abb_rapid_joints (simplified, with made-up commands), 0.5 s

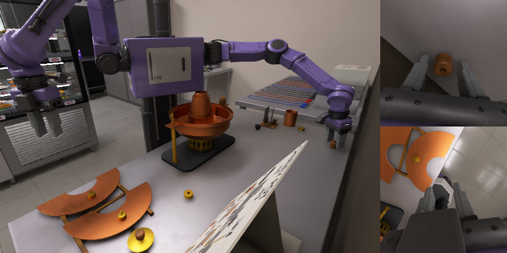R joints 158 -5 -38 120 38 -55 -10, 377 -439 224, 0 0 -100, -44 -90 0, 36. L joints 100 59 41 58 90 65 -133, 538 601 28, 6 17 -98, -94 35 0, 52. Torso joints 725. Base. Camera 983 -265 455, -84 35 -41, 39 92 -2
T_ROB_R: MoveAbsJ [157.7,-4.7,-37.9,119.8,38.2,-55.2,-10.3], v10, fine, tool0;
T_ROB_R: g_MoveTo 35.9;
T_ROB_L: MoveAbsJ [100.2,58.9,41.2,58.2,90.0,64.8,-132.9], v10, fine, tool0;
T_ROB_L: g_MoveTo 51.9;
Set_torso [724.5];
Set_base [0.0,0.0,0.0];

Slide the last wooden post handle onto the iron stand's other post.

T_ROB_L: MoveAbsJ [100.5,59.0,41.1,58.4,89.9,65.0,-132.8], v10, fine, tool0;
T_ROB_L: g_MoveTo 21.1;
